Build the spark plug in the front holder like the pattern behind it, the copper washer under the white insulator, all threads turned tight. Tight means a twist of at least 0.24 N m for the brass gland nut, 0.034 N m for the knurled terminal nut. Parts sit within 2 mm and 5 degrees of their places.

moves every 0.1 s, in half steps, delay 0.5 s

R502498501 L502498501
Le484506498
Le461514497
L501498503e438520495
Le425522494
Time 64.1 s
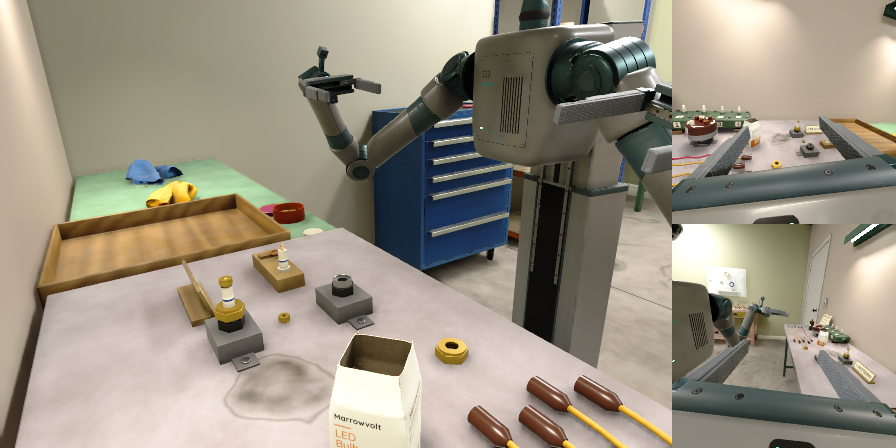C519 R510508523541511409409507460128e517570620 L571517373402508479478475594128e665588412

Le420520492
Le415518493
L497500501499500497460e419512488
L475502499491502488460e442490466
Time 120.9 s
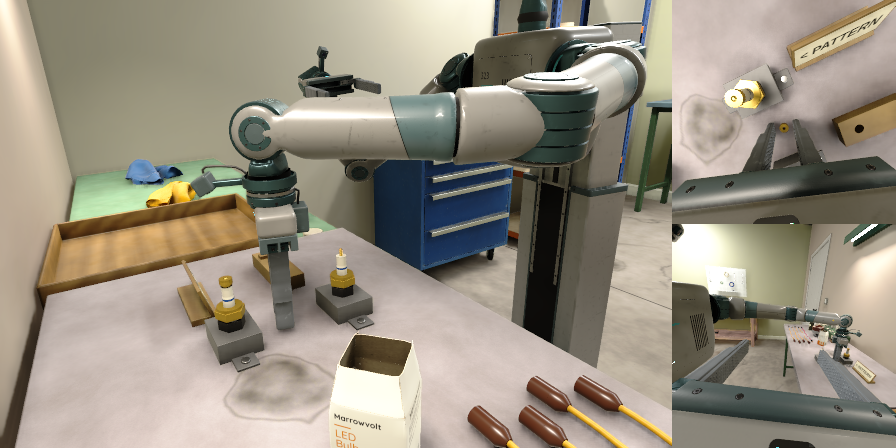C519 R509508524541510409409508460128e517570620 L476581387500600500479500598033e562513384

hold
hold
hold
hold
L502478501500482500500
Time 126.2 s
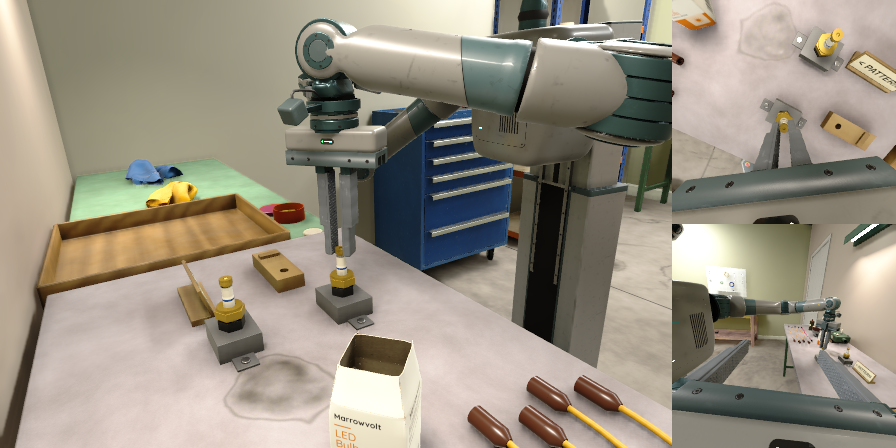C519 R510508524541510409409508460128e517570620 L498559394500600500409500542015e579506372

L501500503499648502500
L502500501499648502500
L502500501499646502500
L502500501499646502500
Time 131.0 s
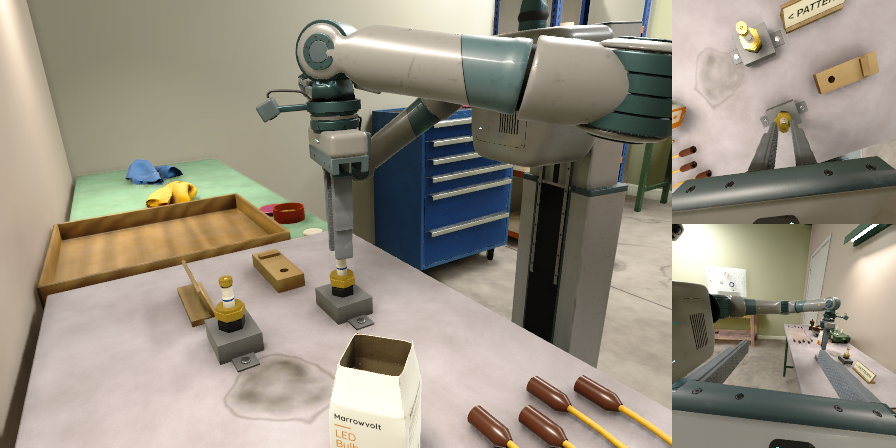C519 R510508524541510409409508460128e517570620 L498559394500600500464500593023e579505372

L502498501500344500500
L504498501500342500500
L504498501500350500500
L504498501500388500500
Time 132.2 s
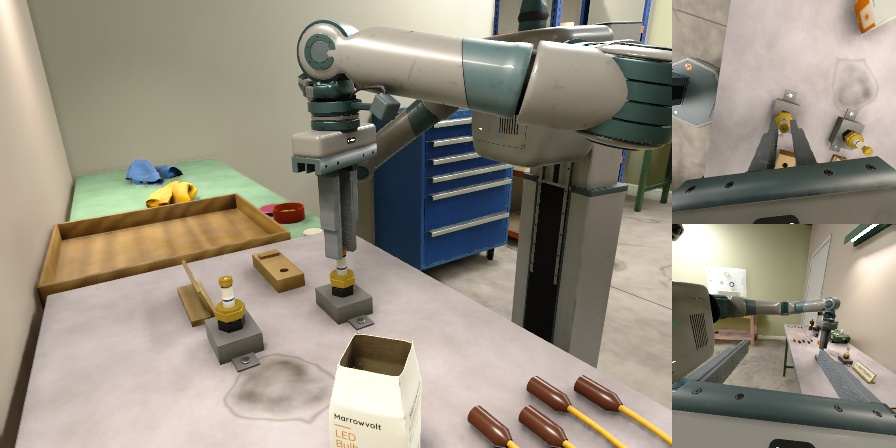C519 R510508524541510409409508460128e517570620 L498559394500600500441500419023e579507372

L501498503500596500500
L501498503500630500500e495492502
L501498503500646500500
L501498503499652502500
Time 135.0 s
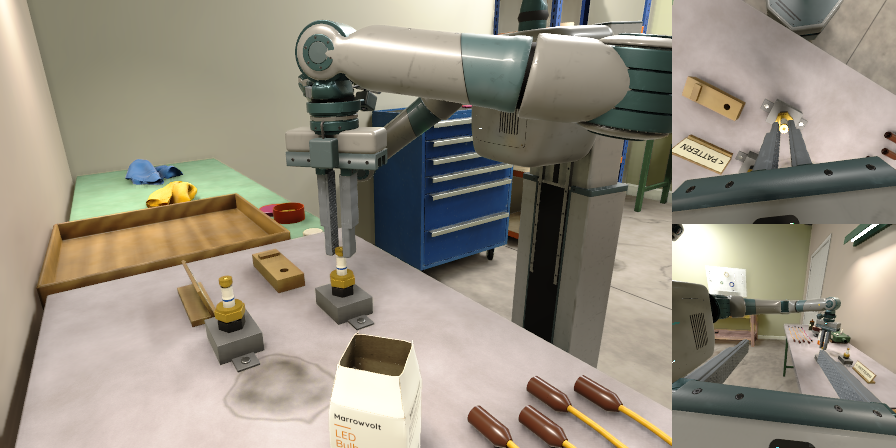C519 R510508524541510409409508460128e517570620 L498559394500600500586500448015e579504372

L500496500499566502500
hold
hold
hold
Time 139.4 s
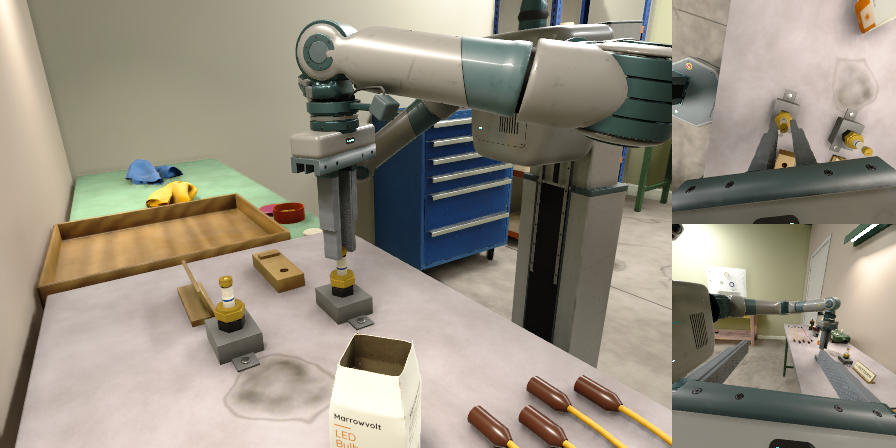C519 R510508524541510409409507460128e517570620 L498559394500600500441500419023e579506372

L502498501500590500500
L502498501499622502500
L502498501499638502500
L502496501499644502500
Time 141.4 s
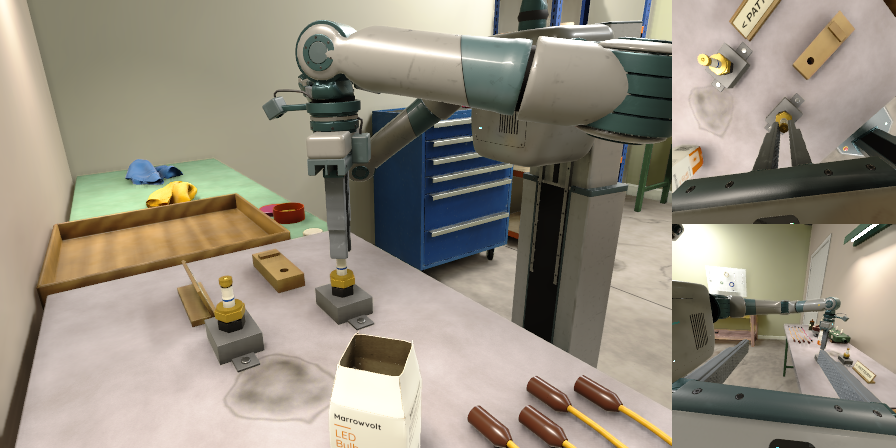C519 R510508524541510409409508460128e517570620 L498559394500600500528500596016e579505372

L502496501499648502500
L502496501499648502500
L502496501499648502500
L502496501499648502500
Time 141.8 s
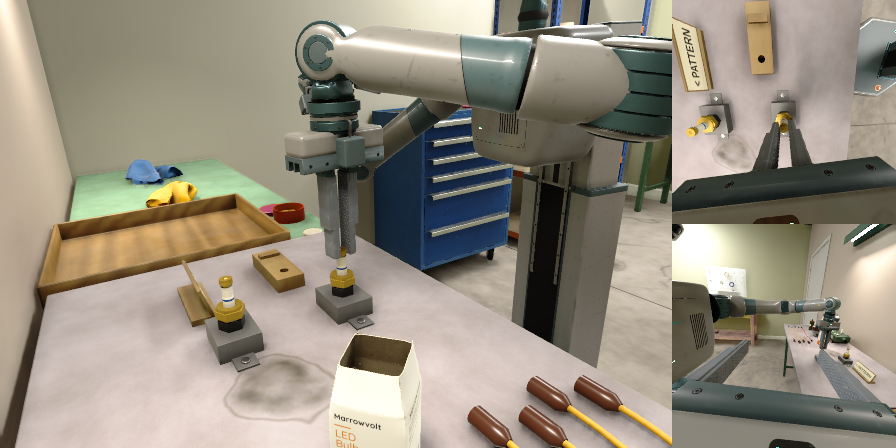C519 R510508524541510409409508460128e517570620 L498559394500600500588500548016e579505372

L502496501499648502500e497496501
L501496503499648502500
L503496503500642500500
L503496503500608500500
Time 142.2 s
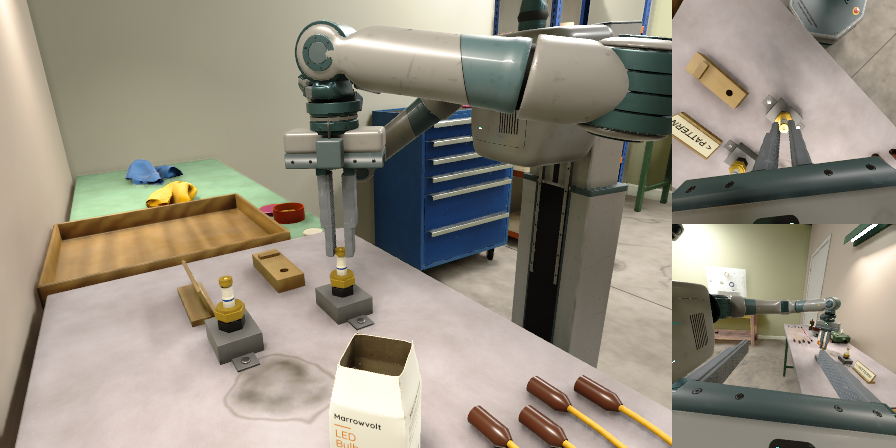C519 R509508524541510409409508460128e517570620 L498559394500600500596500471016e579505372

hold
hold
hold
hold
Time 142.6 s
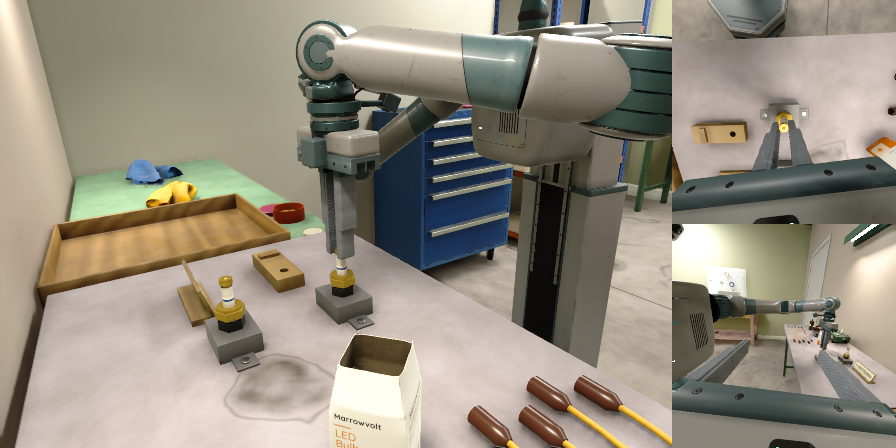C519 R509508523541510409409508460128e517570620 L498559394500600500549500413017e579504372

hold
L502496501500522500500
L502496501500538500500
L502496501500538500500
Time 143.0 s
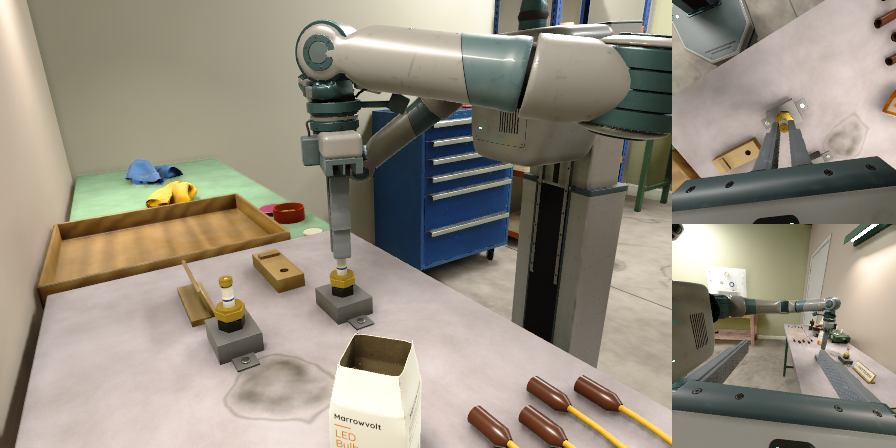C519 R510508523541510409409508460128e517570620 L498559394500600500514500401015e579504372

hold
hold
hold
hold
hold
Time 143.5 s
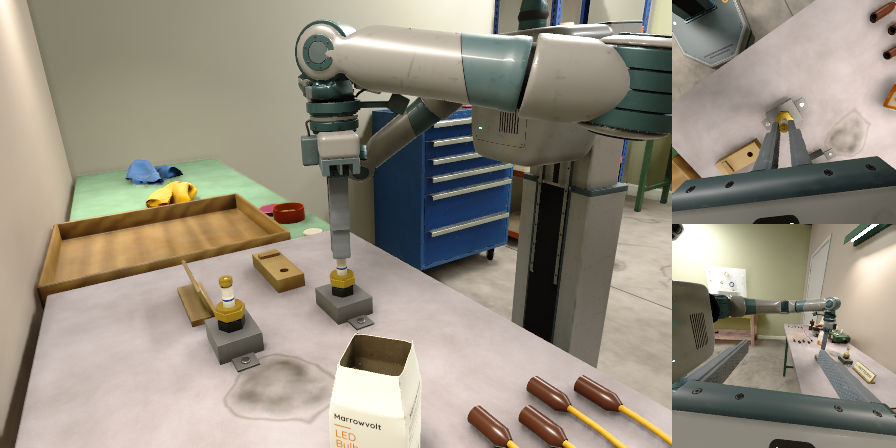C519 R510508523541510409409508460128e517570620 L498559394500600500506500400015e579504372

hold
hold
L504496501
hold
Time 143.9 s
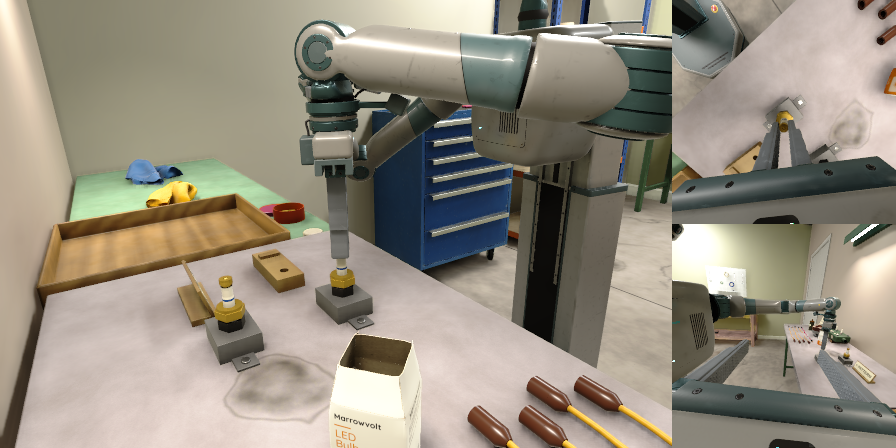C519 R509508524541510409409508460128e517570620 L498559394500600500496500400015e579504372

hold
L504496501499502502534
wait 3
L502494501
L502472501
L507442505496500505500
L523410513487500523500
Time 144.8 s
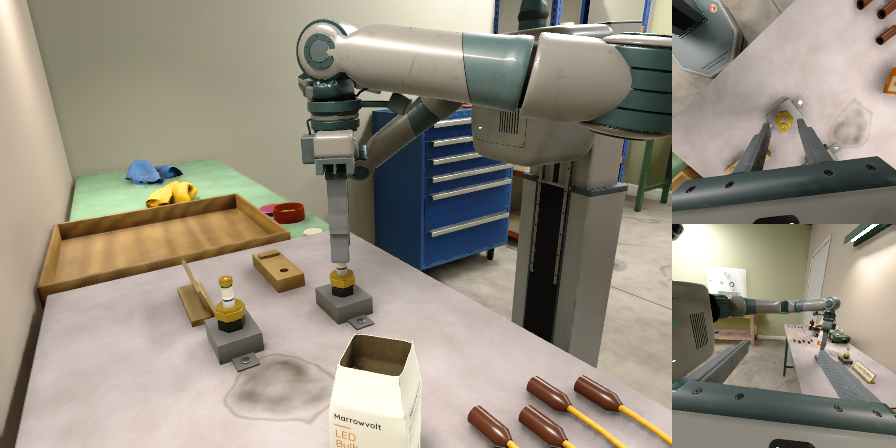C519 R510508524541510409409507460128e517570620 L498559394500600500496500400049e579504372

L544390525477500541500
L566390535471500551500
L578404543470500553500e600470464
L574428542476500542500e582474474
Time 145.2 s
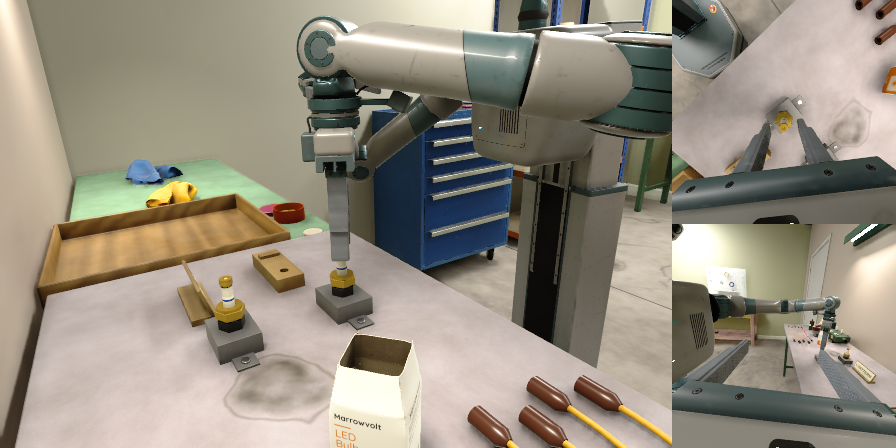C519 R509508523541510409409508460128e517570620 L498557394500600500495500400049e579504372

L560452534483500530500e560486481
L539474522491500518500e532490493
Le517500495
hold
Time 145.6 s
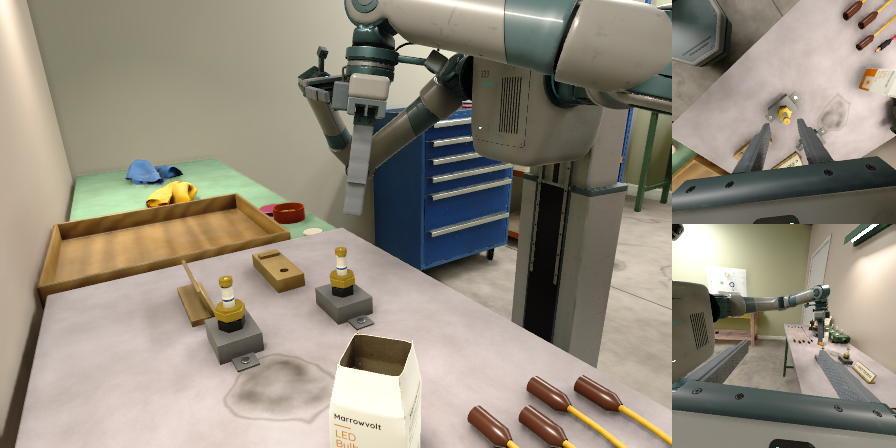C519 R510508524541510409409507460128e517570620 L504542398480597489497488401049e588498368

hold
hold
hold
hold
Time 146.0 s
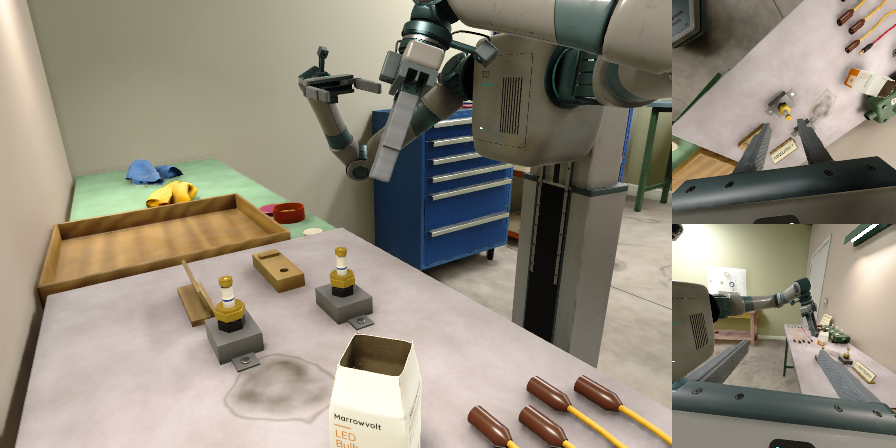C519 R510508524541510409409507460128e517570620 L513534403463591480500478402049e599495364

hold
L501498503
hold
hold
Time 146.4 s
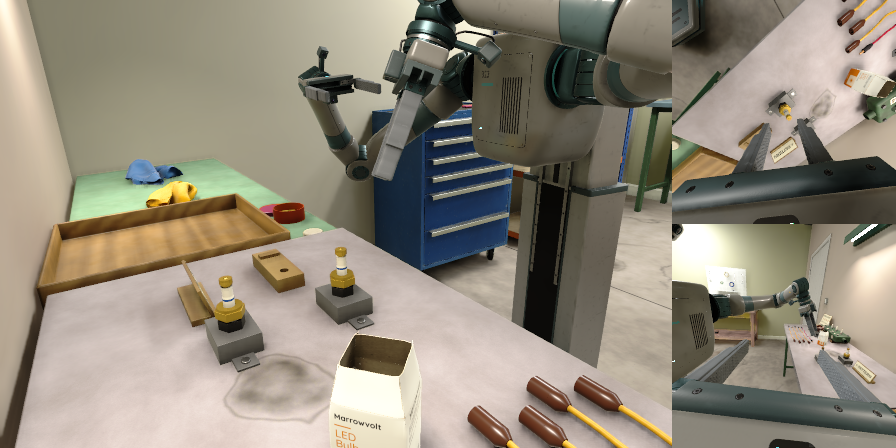C519 R510508523541510409409508460128e517570620 L513534403463591480500478402049e601495364

hold
hold
hold
hold
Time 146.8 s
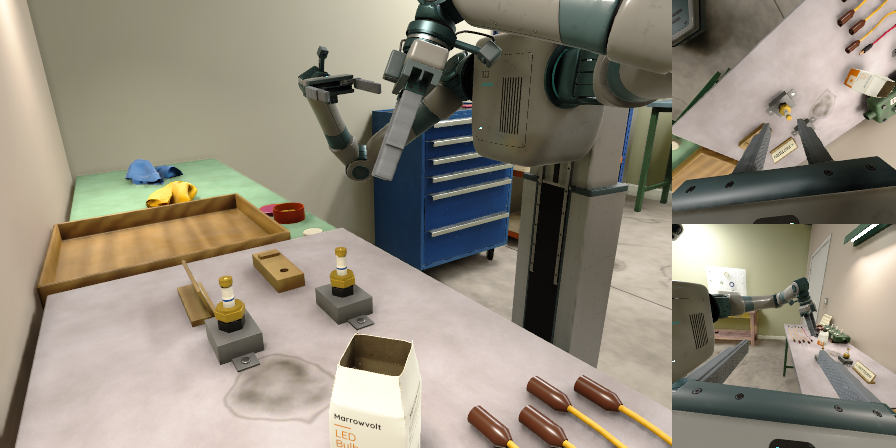C519 R510508523541510409409508460128e517570620 L513534403463591480500478402049e601495364

hold
hold
hold
hold
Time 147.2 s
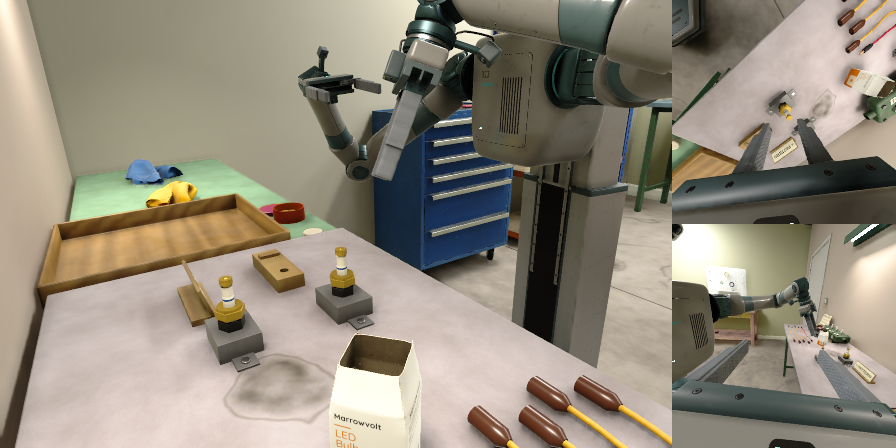C519 R510508523541510409409508460128e517570620 L513534403463591480500478402049e600495364

done
